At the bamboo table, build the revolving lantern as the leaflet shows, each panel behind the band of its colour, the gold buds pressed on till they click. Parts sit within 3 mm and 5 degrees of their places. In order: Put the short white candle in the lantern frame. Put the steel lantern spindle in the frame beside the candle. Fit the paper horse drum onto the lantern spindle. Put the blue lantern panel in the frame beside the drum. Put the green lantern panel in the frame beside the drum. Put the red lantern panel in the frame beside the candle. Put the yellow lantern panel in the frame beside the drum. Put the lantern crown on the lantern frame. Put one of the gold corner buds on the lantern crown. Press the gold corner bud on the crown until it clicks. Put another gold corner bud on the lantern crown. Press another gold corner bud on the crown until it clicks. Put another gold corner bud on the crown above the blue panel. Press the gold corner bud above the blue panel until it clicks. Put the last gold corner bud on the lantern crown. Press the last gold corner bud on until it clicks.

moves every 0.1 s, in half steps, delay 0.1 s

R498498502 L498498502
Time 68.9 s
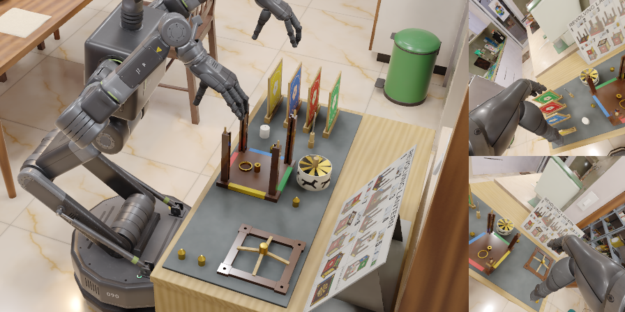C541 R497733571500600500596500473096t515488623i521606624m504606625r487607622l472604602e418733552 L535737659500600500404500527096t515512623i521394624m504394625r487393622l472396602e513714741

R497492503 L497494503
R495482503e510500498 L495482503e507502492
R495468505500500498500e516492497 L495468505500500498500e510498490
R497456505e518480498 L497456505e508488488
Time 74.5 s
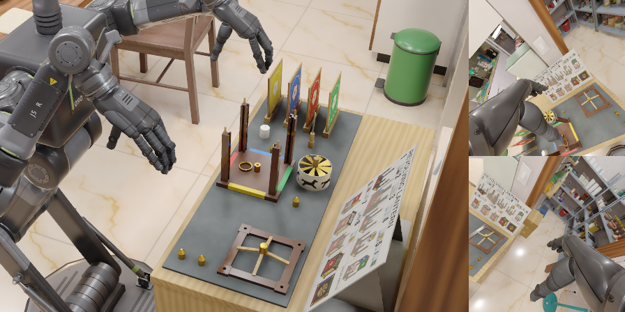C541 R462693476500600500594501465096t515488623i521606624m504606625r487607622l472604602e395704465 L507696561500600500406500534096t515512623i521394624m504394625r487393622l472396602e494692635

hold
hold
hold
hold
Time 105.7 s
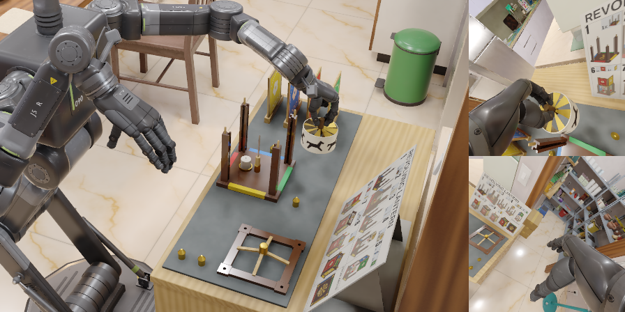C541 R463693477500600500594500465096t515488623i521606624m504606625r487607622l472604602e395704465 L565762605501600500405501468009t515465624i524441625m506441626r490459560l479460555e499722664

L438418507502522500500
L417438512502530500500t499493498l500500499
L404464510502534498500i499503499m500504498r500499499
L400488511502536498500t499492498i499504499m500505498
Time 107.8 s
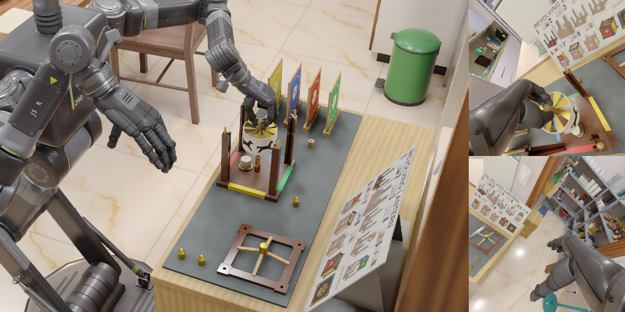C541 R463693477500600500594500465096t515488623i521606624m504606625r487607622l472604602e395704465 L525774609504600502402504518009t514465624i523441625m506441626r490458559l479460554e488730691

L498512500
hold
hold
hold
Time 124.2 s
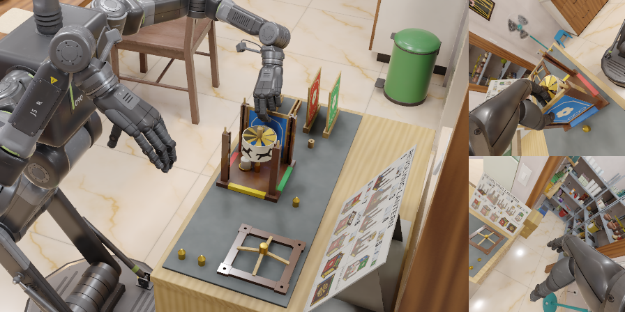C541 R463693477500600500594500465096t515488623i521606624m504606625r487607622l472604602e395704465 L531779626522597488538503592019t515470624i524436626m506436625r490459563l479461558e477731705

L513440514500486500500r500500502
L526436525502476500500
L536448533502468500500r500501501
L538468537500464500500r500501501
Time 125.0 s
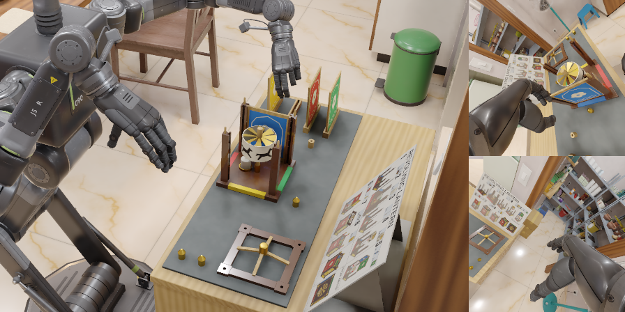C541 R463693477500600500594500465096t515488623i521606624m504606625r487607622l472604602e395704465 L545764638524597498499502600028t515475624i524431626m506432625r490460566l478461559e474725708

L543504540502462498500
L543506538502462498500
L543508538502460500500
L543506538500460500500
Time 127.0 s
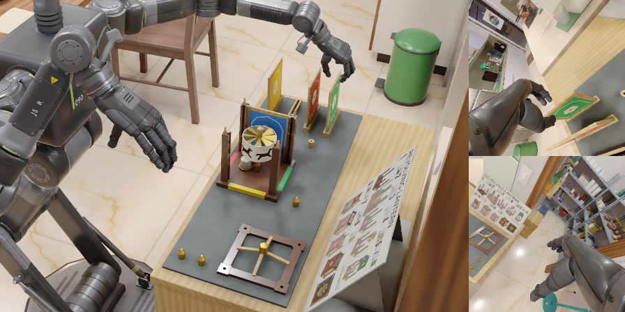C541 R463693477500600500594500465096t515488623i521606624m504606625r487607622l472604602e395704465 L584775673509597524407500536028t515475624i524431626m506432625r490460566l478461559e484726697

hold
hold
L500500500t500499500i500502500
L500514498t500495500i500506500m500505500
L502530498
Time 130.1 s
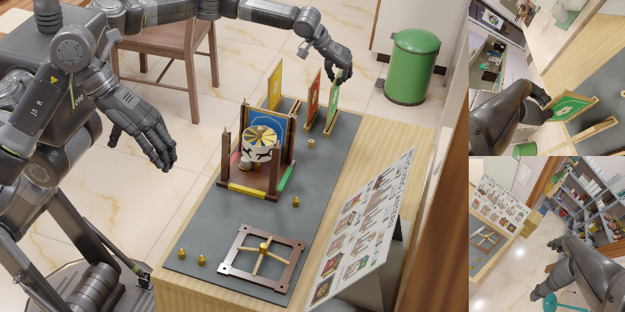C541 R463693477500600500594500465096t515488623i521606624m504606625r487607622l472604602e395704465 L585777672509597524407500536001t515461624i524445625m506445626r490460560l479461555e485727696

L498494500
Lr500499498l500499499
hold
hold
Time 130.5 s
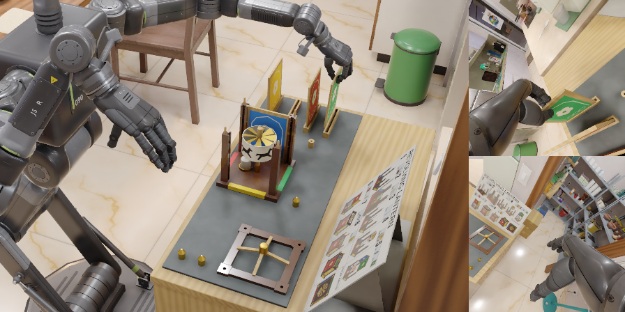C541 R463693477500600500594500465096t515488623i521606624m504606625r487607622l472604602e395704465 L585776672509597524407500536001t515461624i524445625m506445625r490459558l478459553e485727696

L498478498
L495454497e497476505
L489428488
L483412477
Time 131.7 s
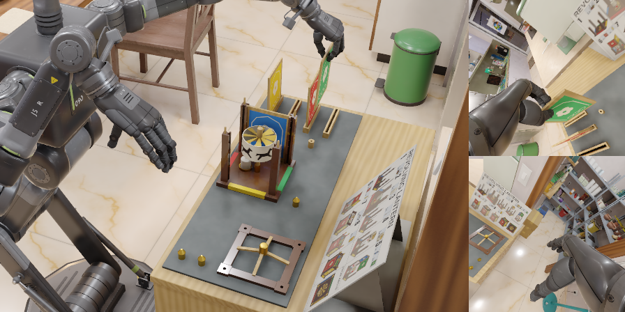C541 R463693477500600500594500465096t515488623i521606624m504606625r487607622l472604602e395704465 L569741645510597522407501536001t515461624i524445625m506445625r490458557l478459553e486713694

L445450414497500503500
L445448416
L445450416
L445452416498500500500
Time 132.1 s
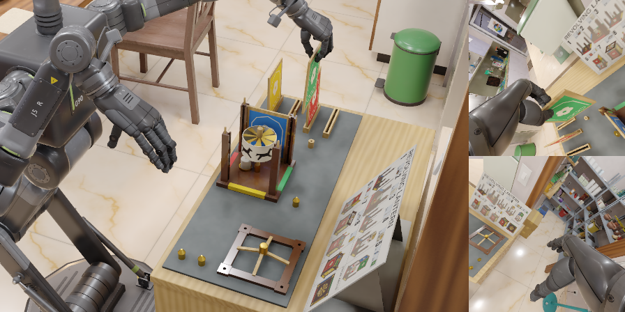C541 R463693477500600500594500465096t515488623i521606624m504606625r487607622l472604602e395704465 L557731627509597521406501535001t515461624i524445625m506445625r490458557l478459553e490708687

L444460412e518468451
L443476414498500500500
L452510428498500500500
L464542446
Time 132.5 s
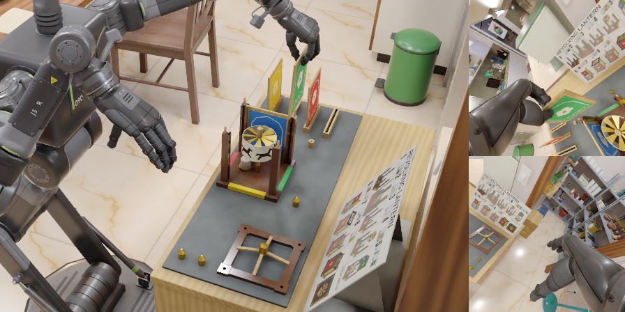C541 R463693477500600500594500465096t515488623i521606624m504606625r487607622l472604602e395704465 L546724609509598520406502535001t515461624i524445625m506445625r490458557l478459553e493704677

L482552471
L492542491
L498522502498500500500
hold
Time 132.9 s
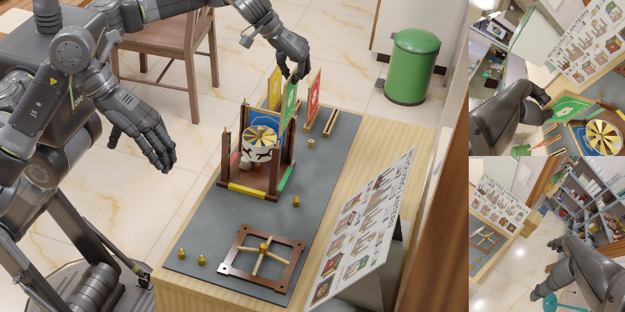C541 R463693477500600500594500465096t515488623i521606624m504606625r487607622l472604602e395704465 L542734603509598519406501535001t515461624i524445625m506445625r490458557l478459553e495708676

hold
L497498503t502492497r499499500
hold
hold
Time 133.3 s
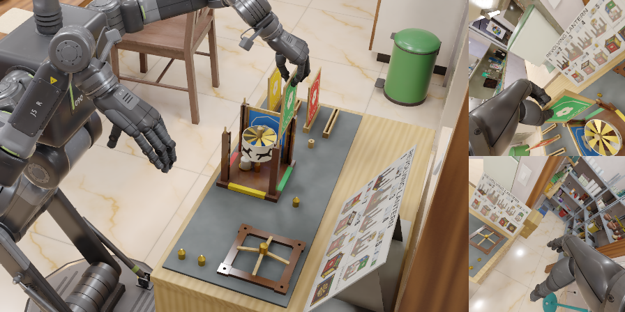C541 R463693477500600500594500465096t515488623i521606624m504606625r487607622l472604602e395704465 L542734603509598519407502535001t515461624i524445625m506445625r490458557l478459553e494708676

hold
hold
hold
L499498504
hold
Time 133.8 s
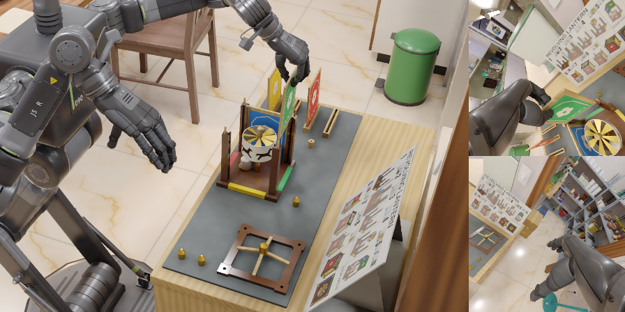C541 R463693477500600500594500465096t515488623i521606624m504606625r487607622l472604602e395704465 L542734603509598519407501536001t515461624i524445625m506445625r490458557l478459553e494708677

hold
hold
L497502503498502498500
L497506503497504497500
L497510505498504498500
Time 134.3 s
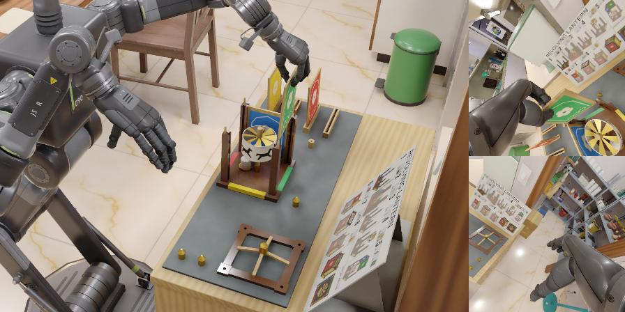C541 R463693477500600500594500465096t515488623i521606624m504606625r487607622l472604602e395704465 L542735603509598518407502536001t515461624i524445625m506445625r490458557l478459553e494709678

L499512506
L500514508
L499514504
L497514495505500497500t501492498
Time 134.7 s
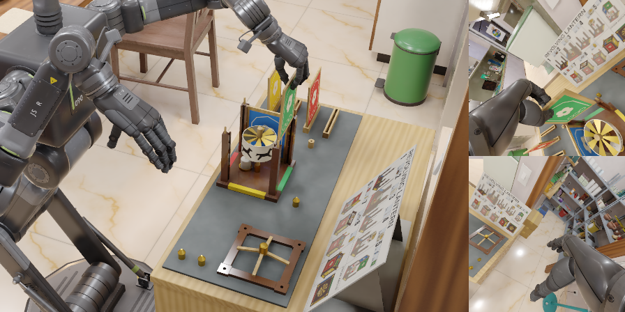C541 R463693477500600500594500465096t515488623i521606624m504606625r487607622l472604602e395704465 L542738604510598517407503538001t515461624i524445625m506445625r490458557l478459553e494711679

L493512485509500496500
L491508488507500496500
hold
hold
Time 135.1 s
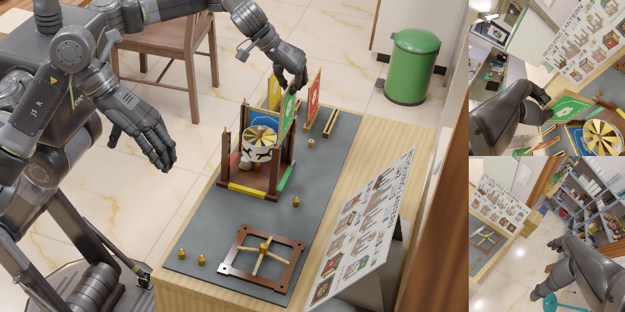C541 R463693477500600500594500465096t515488623i521606624m504606625r487607622l472604602e395704465 L542740602512597522407503538001t515461624i524445625m506445625r490458557l478459553e495711676

hold
L498514502e500502500
L500534502e500510502
L500558502e501522504
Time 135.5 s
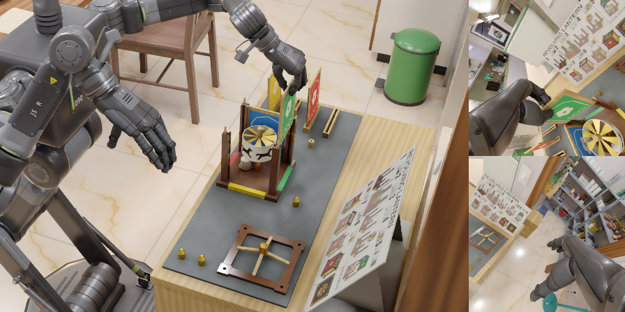C541 R463693477500600500594500465096t515488623i521606624m504606625r487607622l472604602e395704465 L542743602512597522407503538001t515461624i524445625m506445625r490458557l478459553e495712677

L498572502500500500500e501532504
L497586503e499536504
L497590503
L499586504
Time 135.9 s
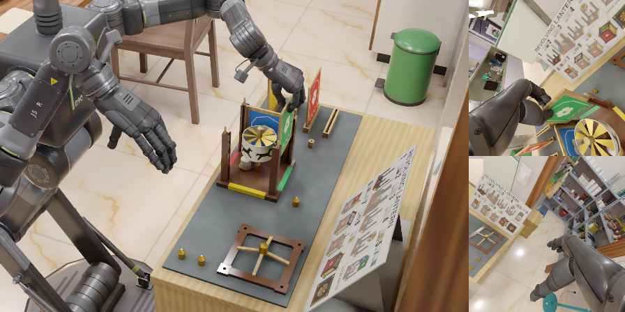C541 R463693477500600500594500465096t515488623i521606624m504606625r487607622l472604602e395704465 L542759602512597522407503538001t515461624i524445625m506445625r490458557l478459553e495719678

L498584502
L498568502
L498550500500500500500
L498532502
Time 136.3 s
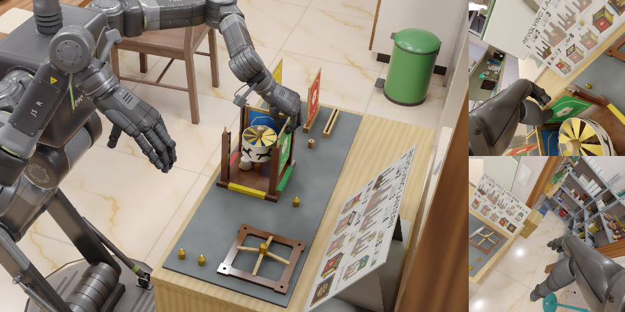C541 R463693477500600500594500465096t515488623i521606624m504606625r487607622l472604602e395704465 L542775602512597522407503538001t515461624i524445625m506445625r490458557l478459553e495726678

L498520500
L498510502
hold
hold
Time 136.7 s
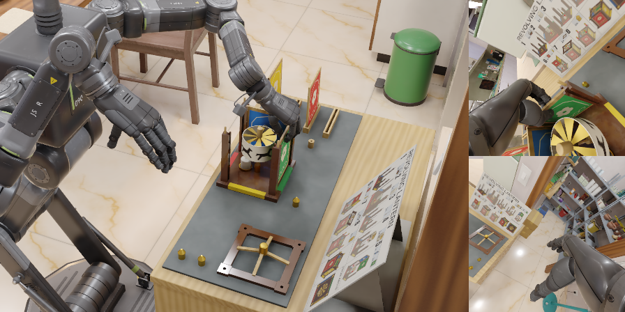C541 R463693477500600500594500465096t515488623i521606624m504606625r487607622l472604602e395704465 L542779602512597522407503538001t515461624i524445625m506445625r490458557l478459553e494728678

L498500502t500494499i499504499m500503499
L498502502t500498500i500501500m500501500
L498500502t500501500i500499500m500499500
Li500498500m500498500
Lt500502500i500498500m500498500
Lt500502500i500497500m500497500
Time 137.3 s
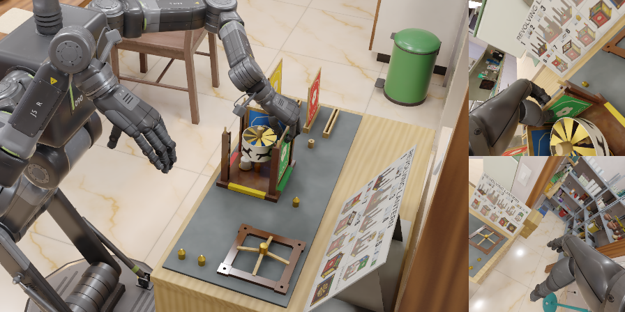C541 R463693477500600500594500465096t515488623i521606624m504606625r487607622l472604602e395704465 L542780602512597522407503538005t515463625i524443626m506443626r490458557l478459553e494728678

Lt500506500i500495500m500495500r500501501l500500501
Li500494500m500494500r500500503
Li500496500m500496500r500500504l501503503
Lr500501504l501502504
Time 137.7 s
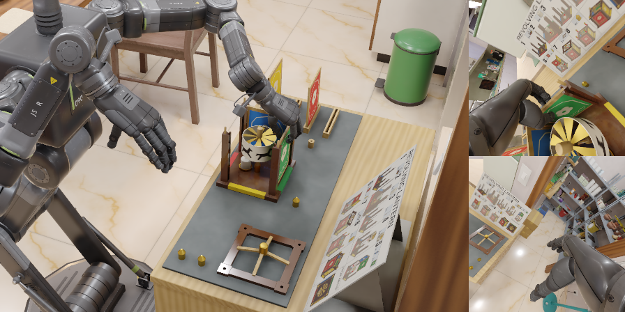C541 R463693477500600500594500465096t515488623i521606624m504606625r487607622l472604602e395704465 L542780602512597522407503538016t515468625i524438626m506437625r490458560l478460554e494728678

Lr500500503
Lr500500502
Lr500500502l500500502
hold
Lr500500502l500500502
Lr500501501
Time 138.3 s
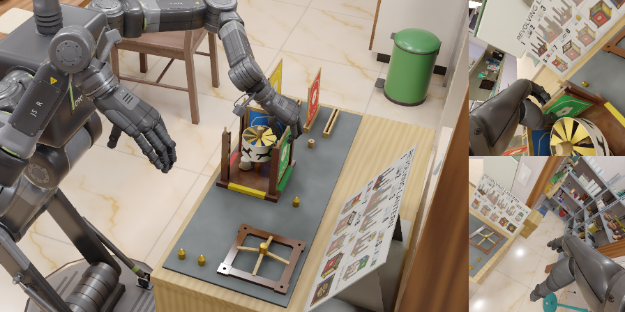C541 R463693477500600500594500465096t515488623i521606624m504606625r487607622l472604602e395704465 L542779602512597522407503538017t515469625i524437626m506437625r490459565l478461559e494728678

Lr500501501
L498492502t500504500i500497500m500497500r500501501
L499474504t500506500i500494500m500494500e500484502
L502454510e498474511
L507436525498500500500m500497500e492472522
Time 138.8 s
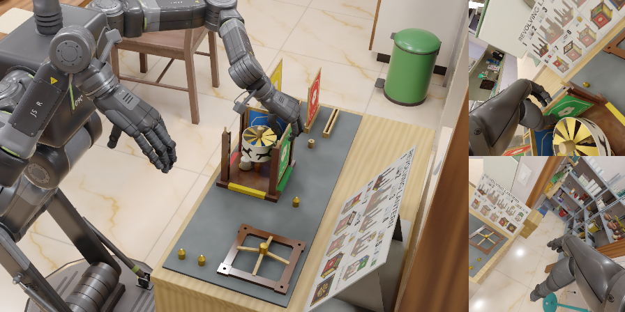C541 R463693477500600500594500465096t515488623i521606624m504606625r487607622l472604602e395704465 L542775602512597522407503538026t515474625i524432626m506432625r490460566l478461559e494725679

L514434546497500503500e485472536
L524446573495500503500e473478557
L530468592493500504500e464492569
L534488601491498504500e458500570
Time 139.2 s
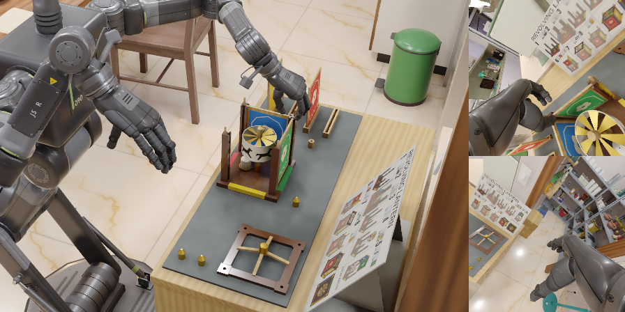C541 R463693477500600500594500465096t515488623i521606624m504606625r487607622l472604602e395704465 L547764615510598519407502537028t515474625i524431626m506432625r490460566l478461559e489721690

L534500603491498504500e455504567
L534508601491500504500e459502556
L534512601493500504500
L533510599493500504500
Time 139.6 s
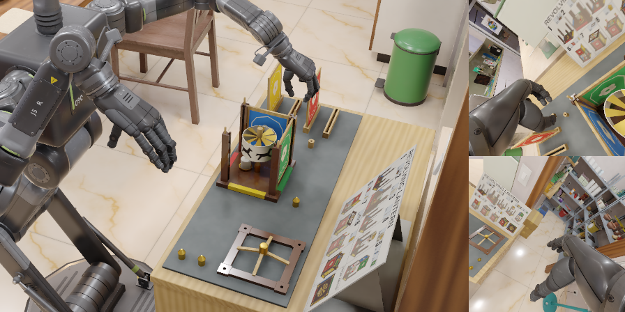C541 R463693477500600500594500465096t515488623i521606624m504606625r487607622l472604602e395705465 L554766636506599512407501537028t515475625i524431626m506432625r490460566l478461559e480722702

L534508601491498504500
L532510602491498504500
L532512602493500504500
L534512601493500504500
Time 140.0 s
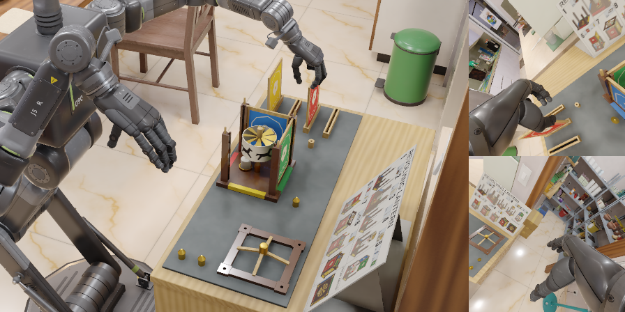C541 R463693477500600500594500465096t515488623i521606624m504606625r487607622l472604602e395704465 L562768657503600506407501536028t515475625i524431626m506432625r490460566l478461559e474723709

L533514597493498504500
L529516588493498504500e493498506
L523518571494500501500
L516518548496500501500
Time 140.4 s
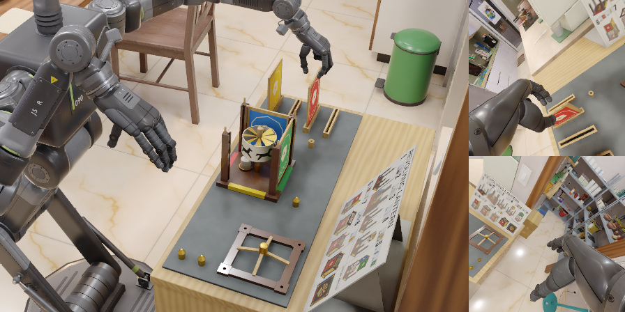C541 R463692477500600500594500465096t515488623i521606624m504606625r487607622l472604602e395704465 L568772676501600501407500536028t515475625i524431626m506432625r490460566l478461559e472723710

L507518525
L502508510
hold
hold
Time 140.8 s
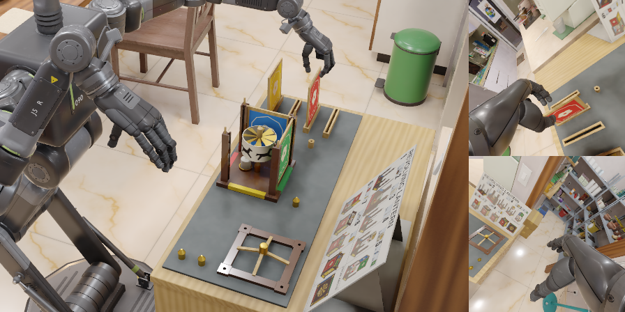C541 R463693477500600500594500465096t515488623i521606624m504606625r487607622l472604602e395704465 L569775679500600500407500536028t515475625i524431626m506432625r490460566l478461559e473724710

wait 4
L499496496
hold
hold
hold
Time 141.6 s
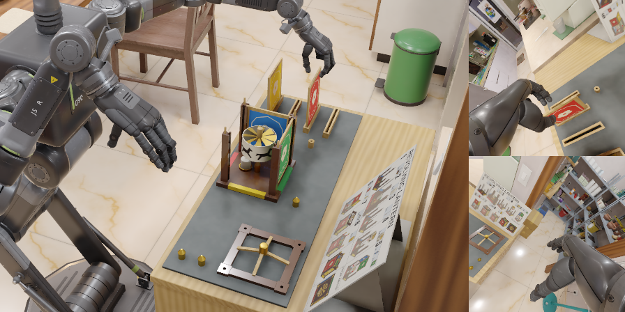C541 R463693477500600500594500465096t515488623i521606624m504606625r487607622l472604602e395704465 L570775679500600500407500536028t515475625i524431626m506432625r490460566l478461559e473724710

L500514498t500493500i500506500m500505500
L502532498
L500540498t500493500i500506500m500505500
L500534498t500496500i500505500m500505500
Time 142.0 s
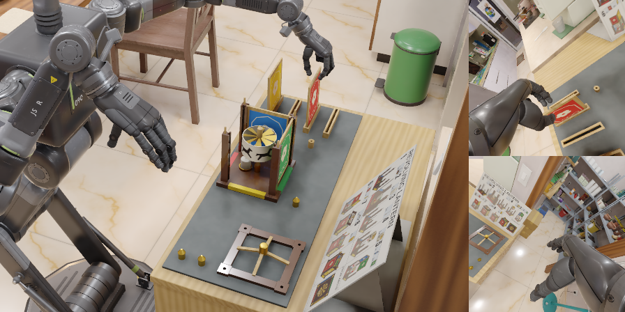C541 R463693477500600500594500465096t515488623i521606624m504606625r487607622l472604602e395704465 L570779678500600500407500536018t515469625i524436626m506436626r490460566l478461559e473726709

L498520498t501492497i499505498m500504498r500500499l501500499
Lt500499500i500502500m500502500r501500500l501500500
Lm500501500r500500501
Lr500500501
